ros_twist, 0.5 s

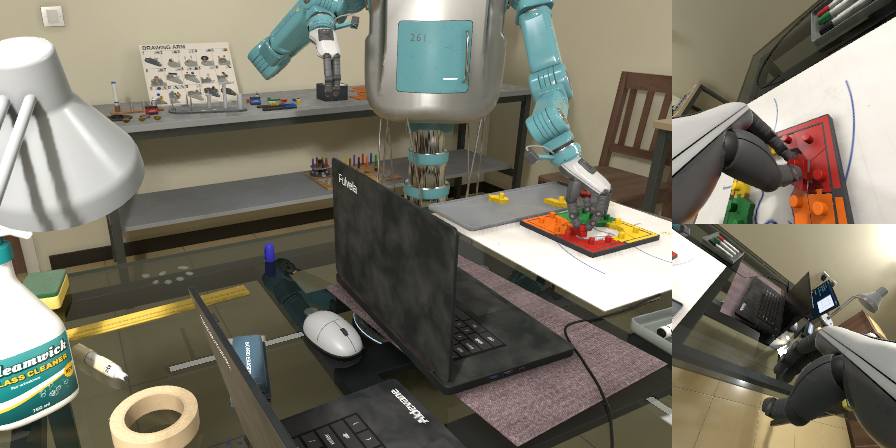R 439 -230 290, 0 0 -100, 97 26 0, 31, tips 15 24 124, 24 70 125, 6 70 125. L 568 334 41, 0 1 -100, -44 -90 0, 2, tips 15 -34 125, 16 -58 126, 6 -44 71. Base. Camera 1711 6 469, -91 -16 -37, -17 99 -1

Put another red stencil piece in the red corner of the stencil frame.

right_twist: {linear: {x: 0.000, y: 0.000, z: 0.000}, angular: {x: 0.00, y: 0.00, z: 0.00}}
right_gripper: {position: 0.032}
right_thumb: {thumb_x: 0.000, thumb_y: 0.000, thumb_z: 0.000}
right_index: {index_x: 0.000, index_y: 0.000, index_z: 0.000}
right_middle: {middle_x: 0.000, middle_y: 0.000, middle_z: 0.000}
left_twist: {linear: {x: 0.001, y: 0.000, z: -0.016}, angular: {x: -0.02, y: 0.05, z: -0.05}}
left_gripper: {position: 0.000}
left_thumb: {thumb_x: 0.000, thumb_y: 0.000, thumb_z: 0.000}
left_index: {index_x: 0.000, index_y: 0.000, index_z: 0.000}
left_middle: {middle_x: 0.000, middle_y: 0.000, middle_z: 0.000}
cmd_vel: {linear: {x: 0.000, y: 0.000}, angular: {z: 0.000}}
